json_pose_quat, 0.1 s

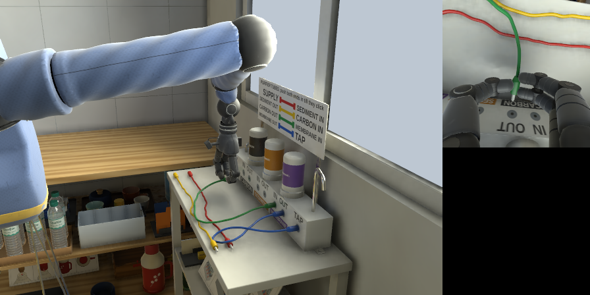R 758 -39 56, -1 0 -100, 11 99 0, 7, tips 0 -16 158, 15 13 160, -15 13 160. Base. Camera 111 -1188 641, 45 83 -33, 88 -48 0
{"arm": {"position": [0.758, -0.039, 0.056], "rotation": [0.006, -0.057, -0.998, -0.002], "gripper": 0.007, "thumb": [0.000, -0.016, 0.158], "index": [0.015, 0.013, 0.160], "middle": [-0.015, 0.013, 0.160]}, "base": [0.000, 0.000, 0.000]}

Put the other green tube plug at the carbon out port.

{"arm": {"position": [0.774, -0.041, 0.049], "rotation": [0.006, -0.062, -0.998, -0.001], "gripper": 0.000, "thumb": [0.000, -0.006, 0.152], "index": [0.015, 0.004, 0.155], "middle": [-0.015, 0.002, 0.155]}}
